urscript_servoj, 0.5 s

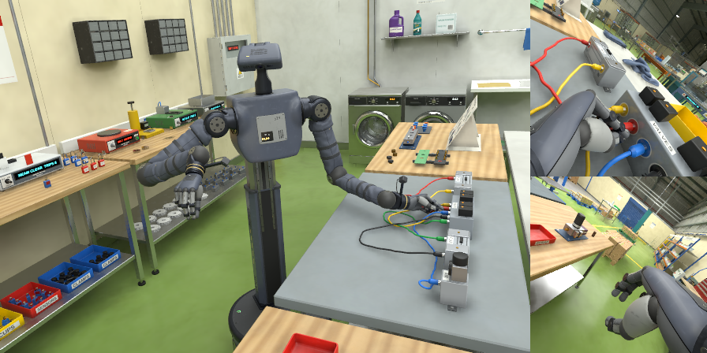R joints 3 61 0 133 18 -84 62, 488 -409 244, 32 -14 -94, 81 -47 35, 33, tips 15 23 125, 24 71 126, 6 71 125, -10 41 66, -21 39 60. L joints -1 14 10 88 -60 -67 162, 471 566 50, 74 59 -33, 62 -78 1, 0, tips 10 -40 124, 20 -38 121, 6 -48 124, -10 -41 62, -22 -40 56. Torso joints 790. Base. Camera 1734 -535 778, -91 27 -33, 31 95 -8
servoj([0.0588, 1.0675, -0.0052, 2.3158, 0.3213, -1.4688, 1.0866]) # right
rq_move(169) # right
set_thumb([0.015, 0.023, 0.125]) # right
set_index([0.024, 0.071, 0.126]) # right
set_middle([0.006, 0.071, 0.125]) # right
set_ring([-0.010, 0.041, 0.066]) # right
set_little([-0.021, 0.039, 0.060]) # right
servoj([-0.0118, 0.2442, 0.1795, 1.5290, -1.0388, -1.1734, 2.8337]) # left
rq_move(255) # left
set_thumb([0.010, -0.040, 0.124]) # left
set_index([0.020, -0.038, 0.121]) # left
set_middle([0.006, -0.048, 0.124]) # left
set_ring([-0.010, -0.041, 0.062]) # left
set_little([-0.022, -0.040, 0.056]) # left
set_torso([0.790])
set_base([0.000, 0.000, 0.0000])

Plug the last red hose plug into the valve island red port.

servoj([0.0508, 1.0682, 0.0003, 2.3185, 0.3205, -1.4668, 1.0882]) # right
rq_move(168) # right
set_middle([0.006, 0.070, 0.125]) # right
servoj([-0.0282, 0.2397, 0.1825, 1.5596, -1.0546, -1.1745, 2.8370]) # left
rq_move(254) # left
set_thumb([0.017, -0.058, 0.118]) # left
set_index([0.021, -0.040, 0.122]) # left
set_middle([0.006, -0.041, 0.122]) # left
set_little([-0.021, -0.040, 0.056]) # left
set_base([0.000, 0.000, 0.0007])
